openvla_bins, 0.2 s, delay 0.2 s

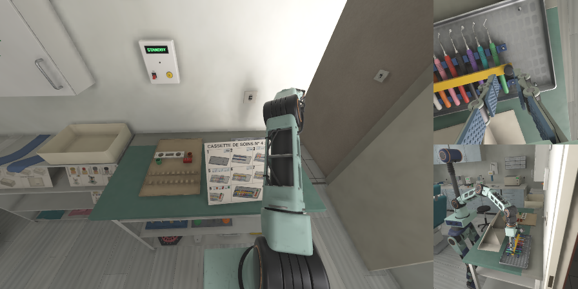R 370 -26 873, 0 72 69, 100 -3 2, 28. Base. Camera 682, 0 -73 -69

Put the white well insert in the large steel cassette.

87 125 121 129 128 128 125 128 128 128
